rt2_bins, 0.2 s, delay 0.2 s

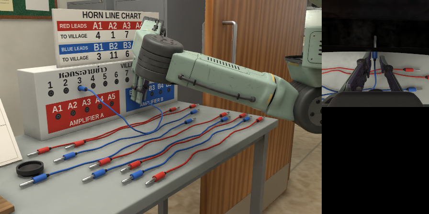R 813 -52 75, 25 0 -97, 1 -100 0, 22. Base. Camera 30 767 324, 62 -74 -25, -77 -64 -1

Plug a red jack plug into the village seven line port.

0 115 121 133 128 131 102 173 128 128 128
